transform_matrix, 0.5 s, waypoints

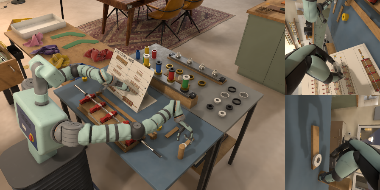R 590 -537 39, -55 -26 -79, 44 -90 -1, 37, tips 12 5 105, 13 74 106, 5 37 62. L 554 -72 159, 56 27 -78, -43 90 0, 15, tips 14 -19 104, 13 -56 105, 5 -38 53. Base. Camera -176 -1000 1089, 53 56 -64, 73 -69 0
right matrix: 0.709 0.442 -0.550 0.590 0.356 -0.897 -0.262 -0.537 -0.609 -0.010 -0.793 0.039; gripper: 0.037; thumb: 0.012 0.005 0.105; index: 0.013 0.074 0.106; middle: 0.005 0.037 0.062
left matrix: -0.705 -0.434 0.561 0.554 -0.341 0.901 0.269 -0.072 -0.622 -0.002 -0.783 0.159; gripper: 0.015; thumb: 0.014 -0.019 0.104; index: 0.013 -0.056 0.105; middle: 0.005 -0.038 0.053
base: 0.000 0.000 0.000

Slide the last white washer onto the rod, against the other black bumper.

right matrix: 0.707 0.441 -0.553 0.591 0.348 -0.897 -0.271 -0.538 -0.616 0.000 -0.788 0.037; thumb: 0.012 0.006 0.105; index: 0.013 0.074 0.105; middle: 0.005 0.037 0.063
left matrix: -0.705 -0.434 0.561 0.554 -0.341 0.901 0.269 -0.072 -0.622 -0.002 -0.783 0.160; gripper: 0.000; thumb: 0.015 -0.030 0.102; index: 0.015 -0.046 0.102
